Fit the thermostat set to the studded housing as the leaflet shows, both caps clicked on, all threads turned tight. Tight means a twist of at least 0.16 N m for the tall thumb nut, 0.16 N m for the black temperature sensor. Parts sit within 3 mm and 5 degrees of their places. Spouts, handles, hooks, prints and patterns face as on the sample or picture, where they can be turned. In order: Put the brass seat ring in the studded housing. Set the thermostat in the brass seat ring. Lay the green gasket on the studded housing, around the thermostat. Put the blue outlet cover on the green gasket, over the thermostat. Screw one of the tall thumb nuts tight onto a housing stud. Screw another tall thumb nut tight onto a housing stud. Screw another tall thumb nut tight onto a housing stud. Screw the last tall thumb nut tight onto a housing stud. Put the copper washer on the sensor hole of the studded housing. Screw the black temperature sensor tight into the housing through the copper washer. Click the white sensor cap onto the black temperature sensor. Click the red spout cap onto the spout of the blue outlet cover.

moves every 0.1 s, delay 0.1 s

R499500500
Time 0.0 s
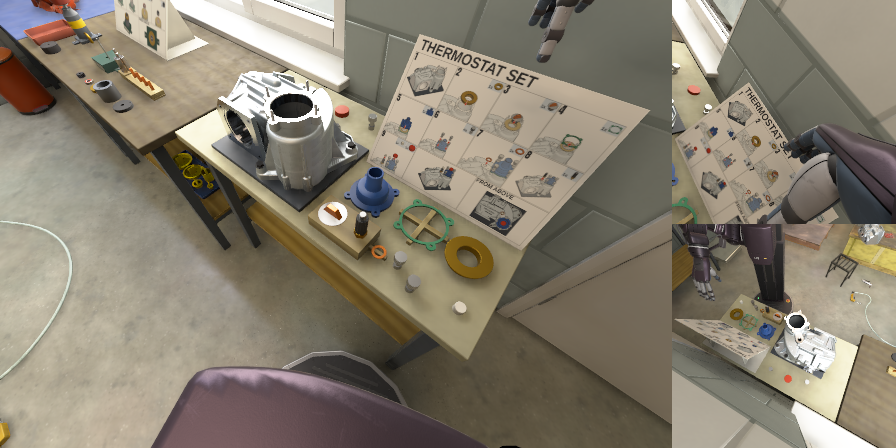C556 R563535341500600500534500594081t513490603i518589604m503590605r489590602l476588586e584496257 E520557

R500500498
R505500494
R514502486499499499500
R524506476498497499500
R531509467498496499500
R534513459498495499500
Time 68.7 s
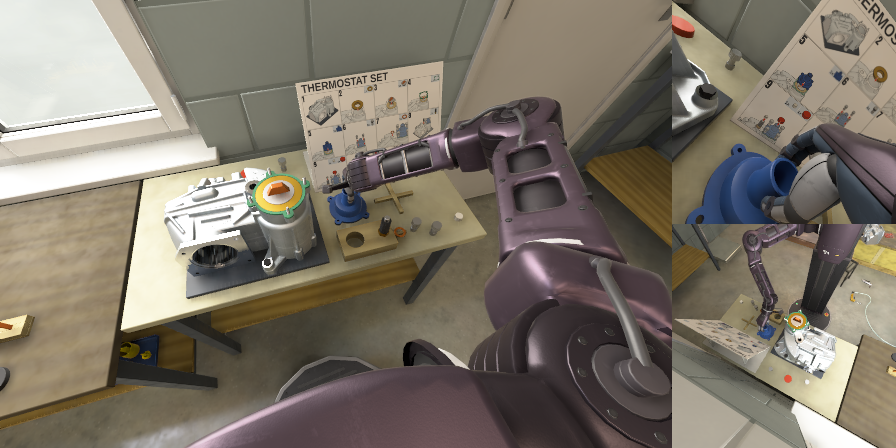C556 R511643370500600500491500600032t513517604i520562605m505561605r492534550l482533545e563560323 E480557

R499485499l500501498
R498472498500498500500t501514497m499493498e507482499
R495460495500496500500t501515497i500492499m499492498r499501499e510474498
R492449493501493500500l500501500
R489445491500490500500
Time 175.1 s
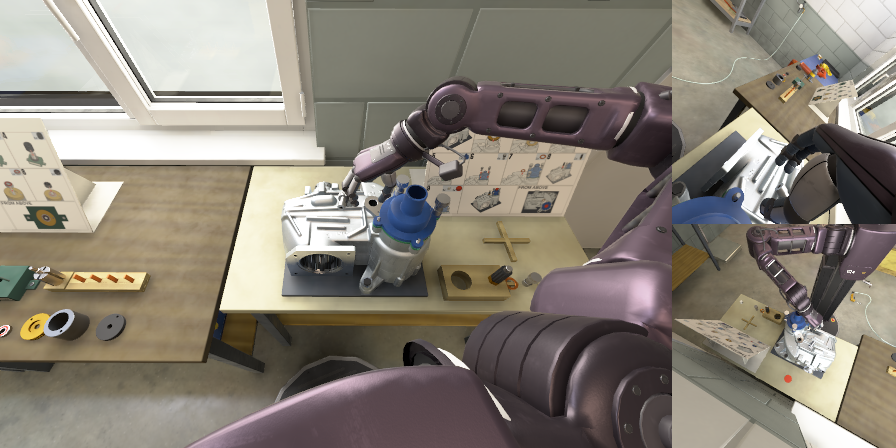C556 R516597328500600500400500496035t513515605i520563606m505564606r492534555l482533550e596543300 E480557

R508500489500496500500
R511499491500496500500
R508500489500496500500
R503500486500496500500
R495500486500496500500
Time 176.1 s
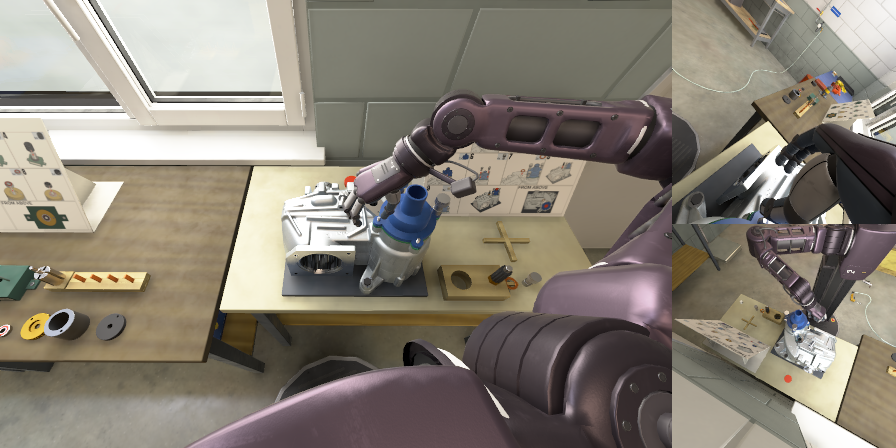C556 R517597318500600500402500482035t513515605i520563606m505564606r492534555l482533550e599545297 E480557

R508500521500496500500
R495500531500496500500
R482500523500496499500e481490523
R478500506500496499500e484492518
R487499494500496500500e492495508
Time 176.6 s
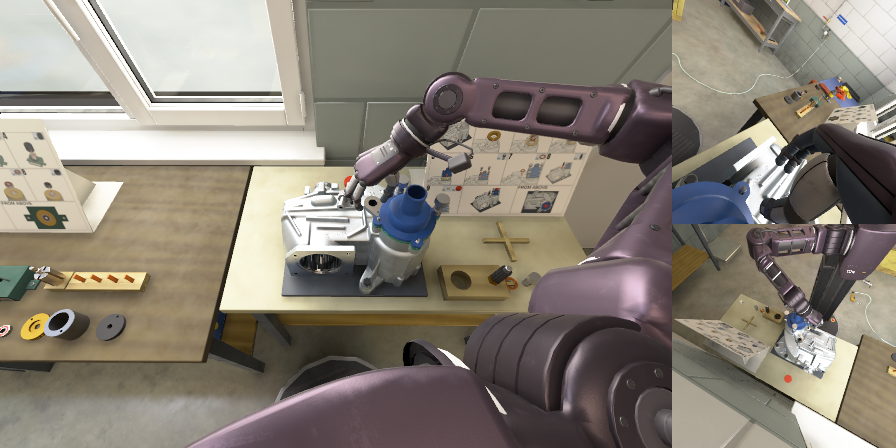C556 R517597327500600500403500475035t513515605i520563606m505564606r492534555l482533550e595544301 E480557

R500500490500496500500
R510499492501497500500
R513500494500496500500
R510500491500496500500
R505500487500496500500
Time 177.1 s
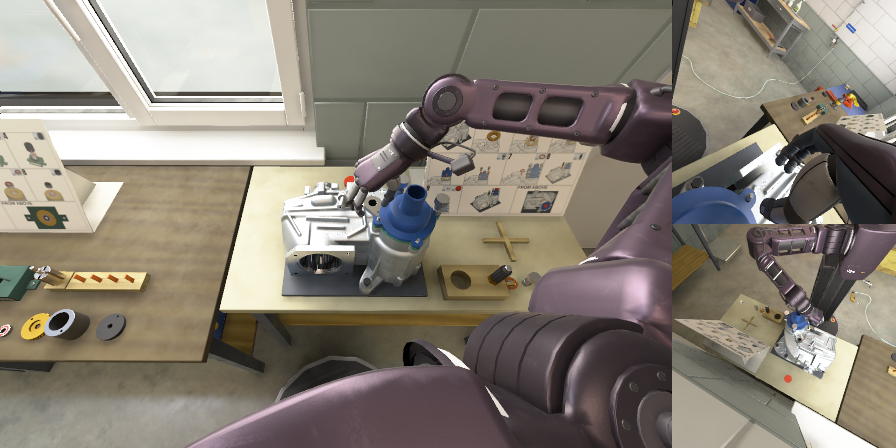C556 R518597324500600500405500468035t513515605i520563606m505564606r492534555l482533550e595543301 E480557

R498500485500496500500
R493499487500496500500
R494500488500496500500
R501500491500496500500
R510500499500496500500
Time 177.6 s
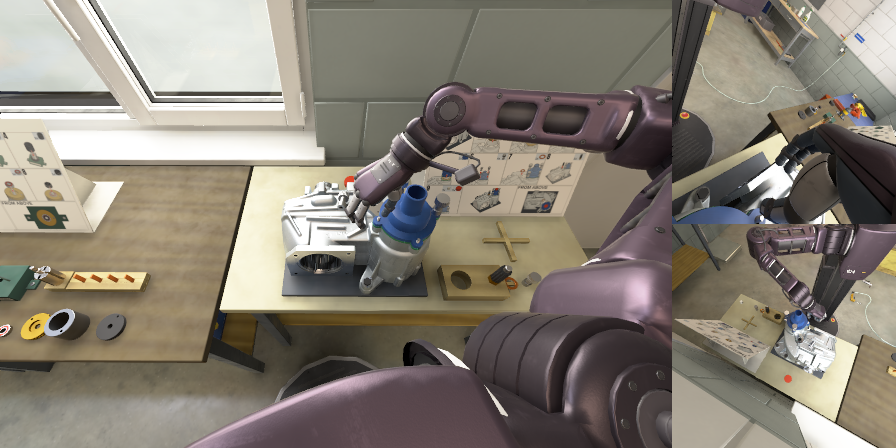C556 R518597318500600500408500461035t513515605i520563606m505564606r492534555l482533550e596544300 E480557

R513500509500496500500
R502500521500496499500
R488500529500496499500
R478499518500496500500
R477500502500496500500e483493516
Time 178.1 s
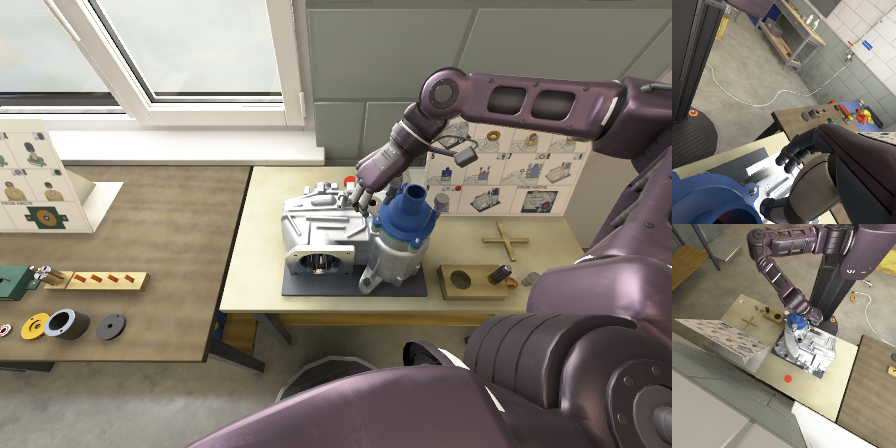C556 R518597326500600500411500455035t513515605i520563606m505564606r492534555l482533550e594544303 E480557

R489499491500496500500
R502499490500496500500
R511500494500496500500
R514500497500496500500
R512500495500496500500
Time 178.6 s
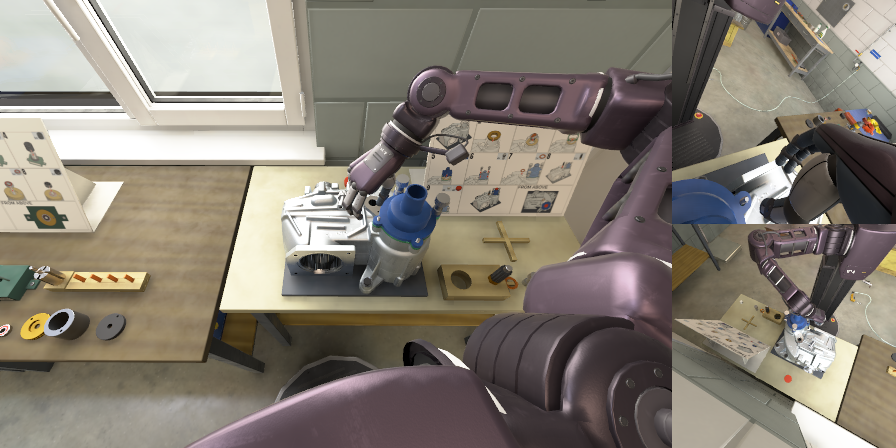C556 R517597324500600500414500448035t513515605i520563606m505564606r492534555l482533550e591542306 E480557

R508500489500496500500
R501500485501496500500
R496499485500496500500
R497499487500496500500
R501500490500496499500
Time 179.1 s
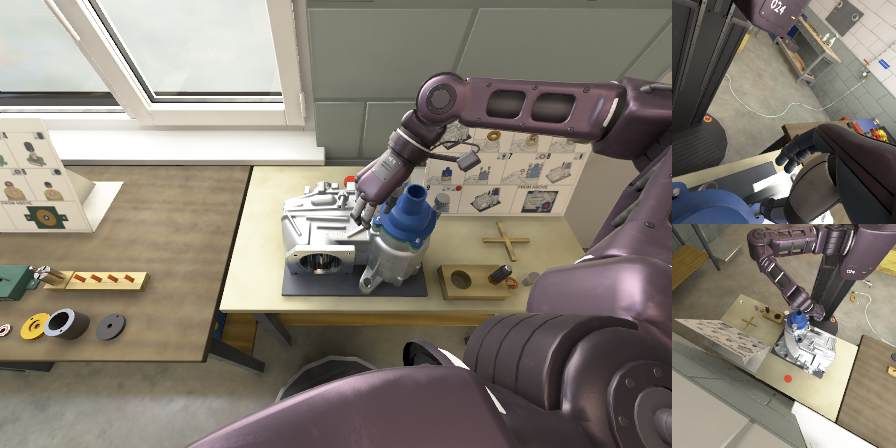C556 R519597318500600500418500442035t513515605i520563606m505564606r492534555l482533550e594544303 E480557

R503500494
hold
hold
hold
R505500506500498500500
R509500514500497500500
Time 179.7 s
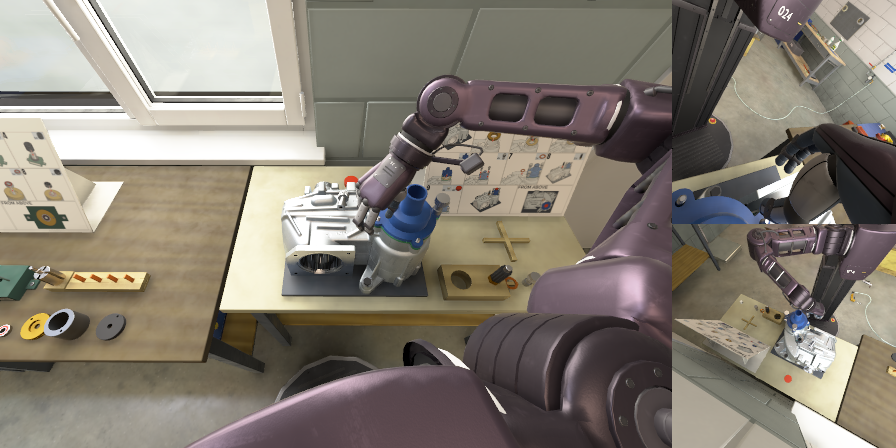C556 R520597316500600500420500440035t513515605i520563606m505564606r492534555l482533550e594544302 E480557

R498500523500496500500
R482500525500496500500e477491522
R474500513500496500500
R478500497500496500500
R492500489500496500500
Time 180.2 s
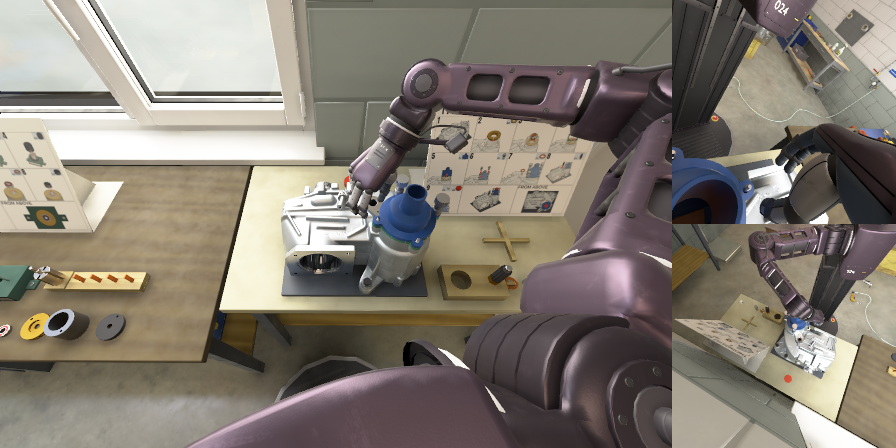C556 R516597325500600500424500435035t513515605i520563606m505564606r492534555l482533550e587541309 E480557

R504499491501496500500
R511499497501496500500
R513499500500496500500
R513500497499496500500
R511500491500496500500
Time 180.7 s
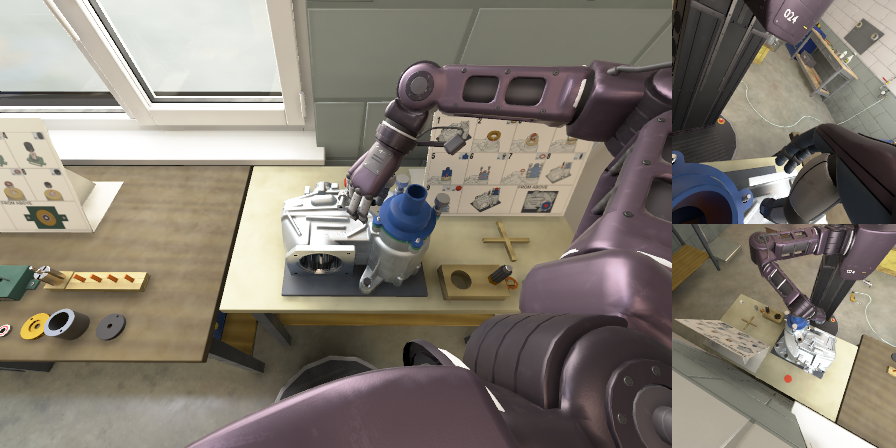C556 R518597323500600500429500430035t513515605i520563606m505564606r492534555l482533550e588542308 E480557

R504500486500496500500
R499499485500496500500
R500500487500496500500
R505500492500496499500
R509500503500496499500
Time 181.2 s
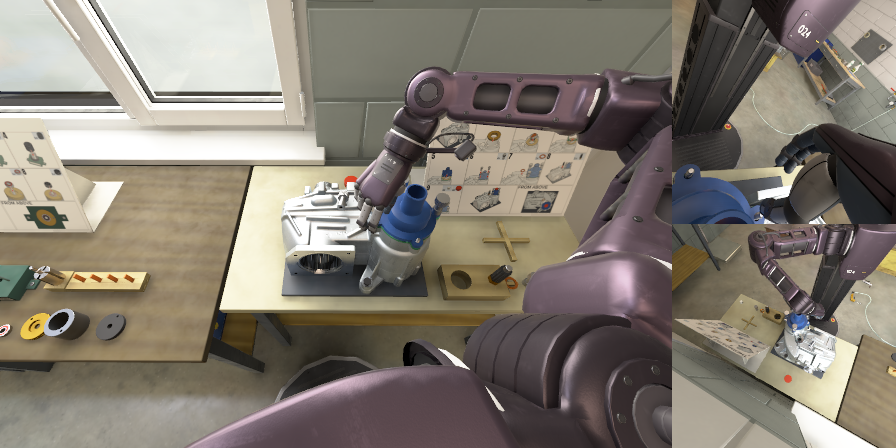C556 R520597317500600500434500425035t513515605i520563606m505564606r492534555l482533550e591543306 E480557

R507500515500496500500
R492500521500496500500
R476500520500496500500e474494522
R472499507500496500500e476494519
R479500492500496500500e486495510
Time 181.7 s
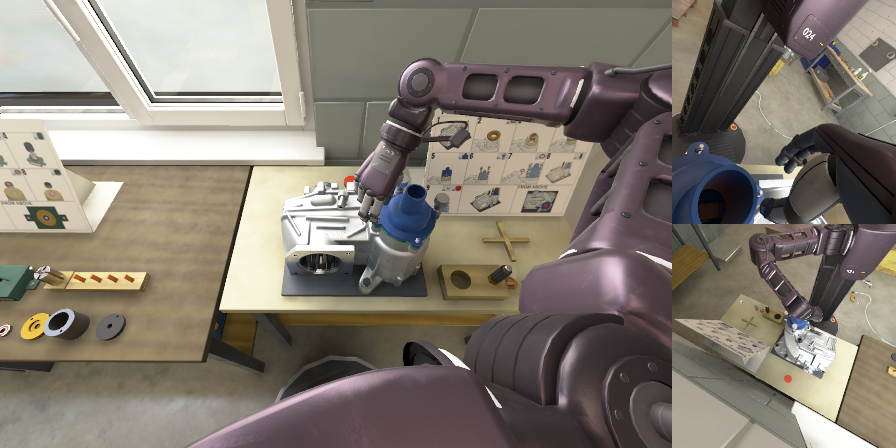C556 R519597324500600500440500420035t513515605i520563606m505564606r492534555l482533550e585542310 E480557

R494500487501496500500
R506499492501496500500
R512499500500496500500
R512499504500496500500
R512500500500496500500e506498495
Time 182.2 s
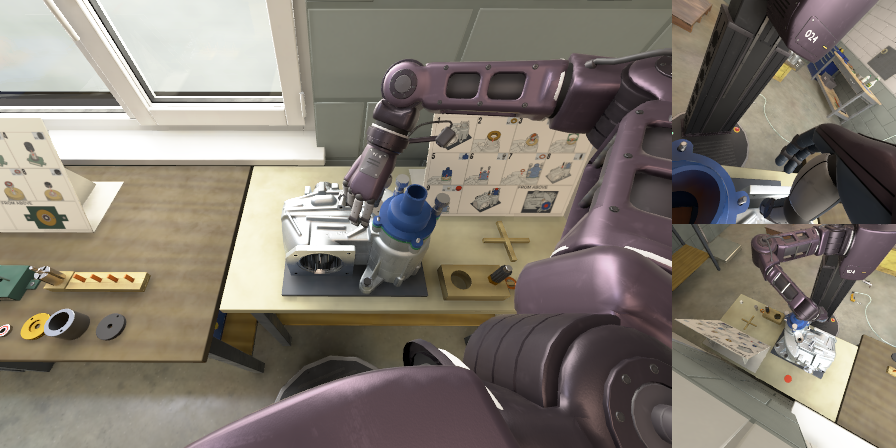C556 R517597321500600500446500416035t513515605i520563606m505564606r492534555l482533550e583541312 E480557

R512500494500496500500e508495493
R508500488500496500500e507497494
R503499485500496500500e504498496
R503500487500496499500
R506500493500496499500
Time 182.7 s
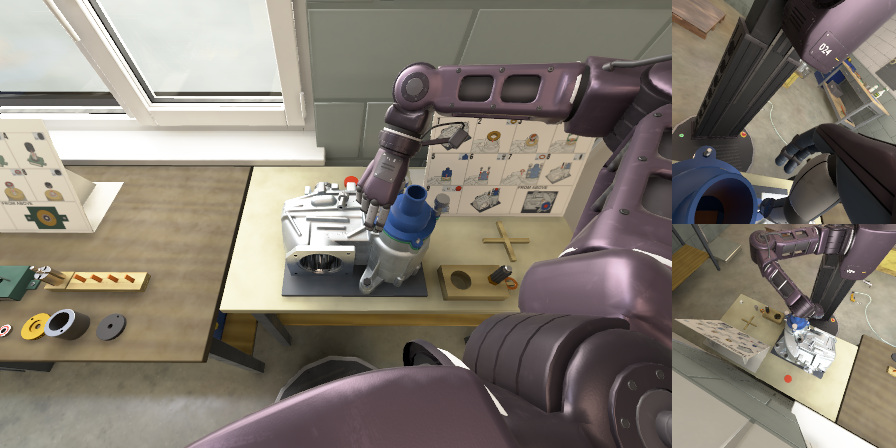C556 R522597318500600500452500412035t513515605i520563606m505564606r492534555l482533550e586540309 E480557

R507500505500496500500
R505499515500496500500t500501500i500499500m500499500
R497500518500496500500t500510498i500495499m500495498r500500499l500500499e488494509
R489500514500497500500t500503500i500496500m500496500r499500500l501500500e482489512
R489500508500498500500t501512498i500494499m500494499r500500499l500500499
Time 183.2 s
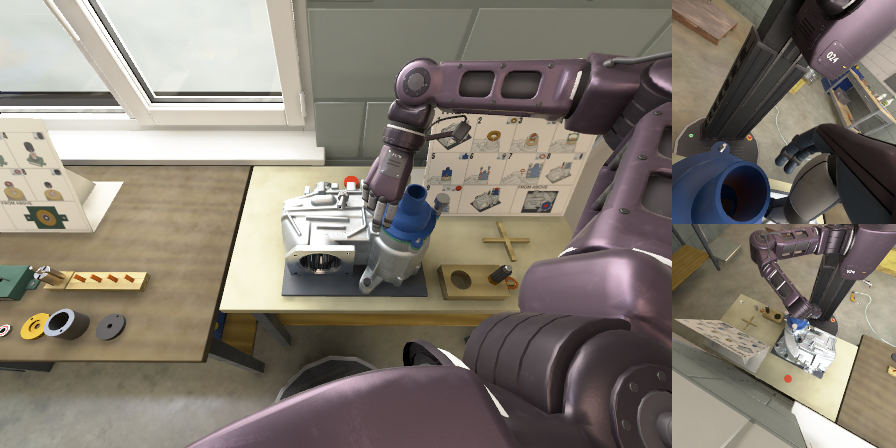C556 R524597321500600500458500409032t513518604i520562605m505562605r492534555l482533550e585539310 E480557

Rt500501501i500497500m500497501r500500501l500500501
Rt500502500i500496500m500496500
Rt499501501i500497501m500496501
Ri500496500m500495500
R499499499500502499500t500503500i500496500m500496500
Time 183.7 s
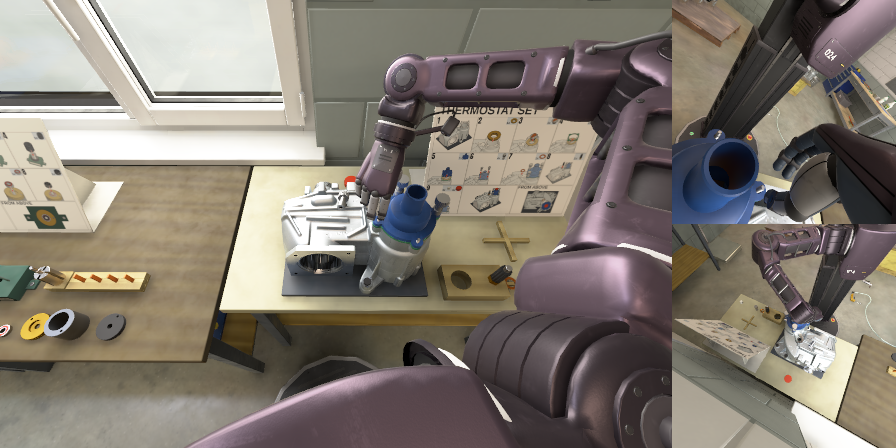C556 R521597324500600500460500408019t513524604i520556605m505555605r492534556l482533550e582537313 E480557

R499499499500512500500t501506499i500496499m500496499r500500499l500500499
R500499499501525500500t502517494i499491497m500492496r500500498l500500498
R500500499501540500500t500505499i500497499m500497499r500500499l501500499
R500500499500552500500t501510496i499495498m500495498r500500498l501500498
R500500499500558500500t499491503i501504502m500505502r500500501l500500501
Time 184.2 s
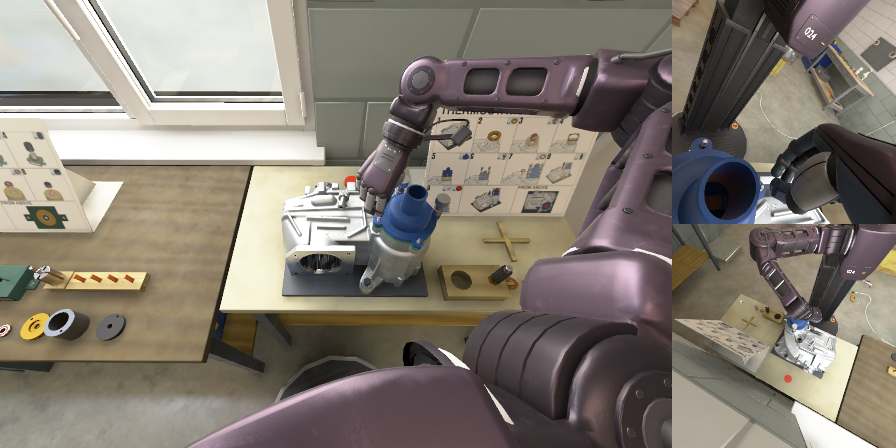C556 R522597324500600501433501426000t514536601i519547603m505547603r492534555l482533549e588539307 E480557

R499499499500558500500
R499499499500556501500
R499499499500552501500
R499499499500545501500
R498500499500537500500
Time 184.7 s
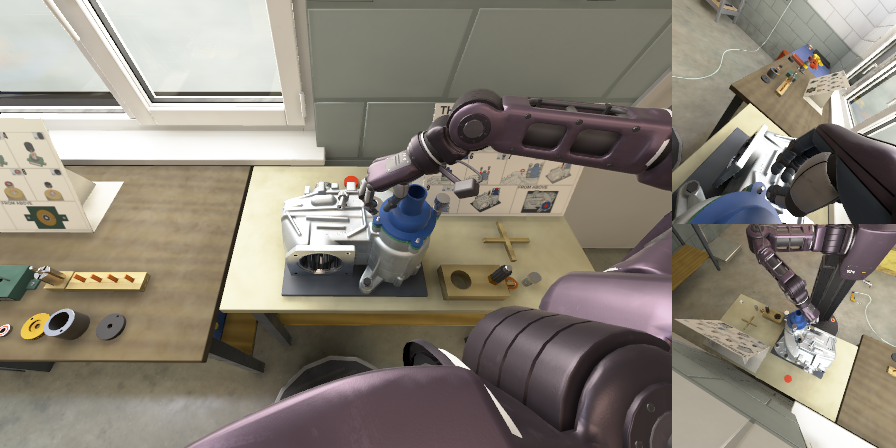C556 R522597324500600500401500515011t513528604i520551605m505551605r492534555l482533550e602546291 E480557

R498500500500523500500
R499500500500511500500
hold
hold
R499500500
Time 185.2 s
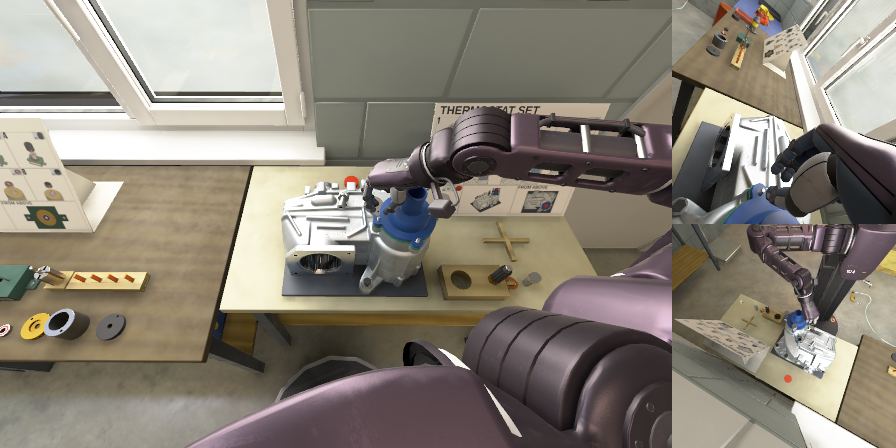C556 R521597323500600500413500550011t513528604i520551605m505552605r492534555l482533550e604547289 E480557

Rt500491500i500509500m500508500
hold
R499500500500496500500
R499500500500485500500
R499500500500473500500
